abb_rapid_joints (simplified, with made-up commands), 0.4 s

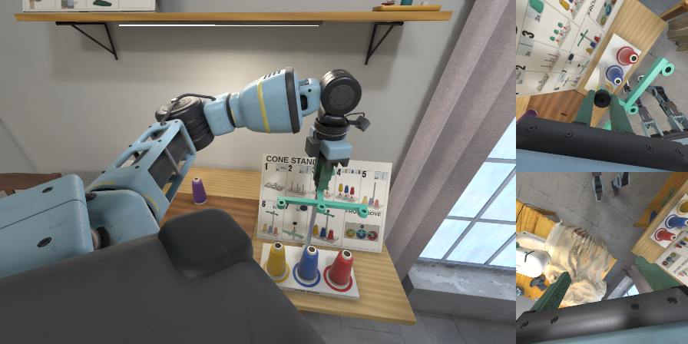R joints 127 33 -74 96 -65 115 -108, 402 -159 498, 0 0 -100, 0 100 0, 110. L joints 108 54 -81 99 94 -102 -163, 476 315 322, 2 1 -100, -48 -88 -2, 25. Torso joints 494. Base. Head 53 34. Camera 99 70 636, 50 66 -56, 80 -61 0
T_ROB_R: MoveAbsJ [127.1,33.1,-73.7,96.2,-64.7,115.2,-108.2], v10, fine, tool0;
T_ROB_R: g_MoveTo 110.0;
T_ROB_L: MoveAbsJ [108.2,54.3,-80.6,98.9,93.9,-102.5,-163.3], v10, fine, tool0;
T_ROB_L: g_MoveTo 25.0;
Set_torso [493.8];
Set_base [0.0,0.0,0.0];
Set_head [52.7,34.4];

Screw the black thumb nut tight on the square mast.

T_ROB_L: MoveAbsJ [108.2,54.3,-80.5,98.6,94.0,-102.5,-163.8], v10, fine, tool0;
T_ROB_L: g_MoveTo 39.0;
Set_base [0.0,0.1,0.0];
